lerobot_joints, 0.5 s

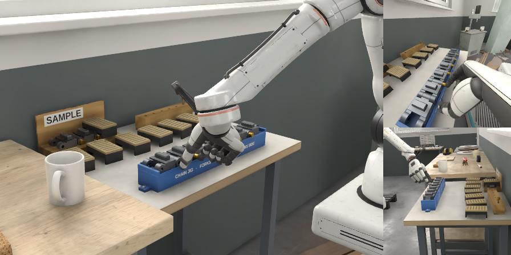R joints -59 17 113 -74 91 154, 476 286 65, 56 2 -83, 5 -100 0, 32, tips 21 29 176, 21 103 178, 9 62 105, -14 57 94, -30 56 85. Torso joints 430. Base. Camera -284 1168 538, 62 -71 -32, -75 -66 2
{"j1.pos": -58.8, "j2.pos": 17.3, "j3.pos": 113.3, "j4.pos": -73.9, "j5.pos": 91.0, "j6.pos": 154.1, "grip.pos": 23, "thumb_x.pos": 21.0, "thumb_y.pos": 29.4, "thumb_z.pos": 176.4, "index_x.pos": 21.1, "index_y.pos": 102.9, "index_z.pos": 178.1, "middle_x.pos": 9.0, "middle_y.pos": 61.7, "middle_z.pos": 105.4, "ring_x.pos": -14.3, "ring_y.pos": 57.4, "ring_z.pos": 94.0, "little_x.pos": -30.3, "little_y.pos": 55.9, "little_z.pos": 84.9, "t1.pos": 429.7, "forward.pos": 0.0, "left.pos": 0.0, "turn_left.pos": 0.0}

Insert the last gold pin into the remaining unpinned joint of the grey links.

{"j1.pos": -58.8, "j2.pos": 10.2, "j3.pos": 114.9, "j4.pos": -76.7, "j5.pos": 94.9, "j6.pos": 142.7, "grip.pos": 24, "thumb_x.pos": 20.8, "thumb_y.pos": 28.9, "thumb_z.pos": 176.3, "index_x.pos": 21.7, "index_y.pos": 104.0, "index_z.pos": 178.4, "middle_x.pos": 9.2, "middle_y.pos": 62.3, "middle_z.pos": 105.0, "ring_x.pos": -14.3, "ring_y.pos": 57.4, "ring_z.pos": 94.0, "little_x.pos": -30.6, "little_y.pos": 55.9, "little_z.pos": 84.5, "t1.pos": 429.8, "forward.pos": -0.1, "left.pos": 0.0, "turn_left.pos": 0.0}
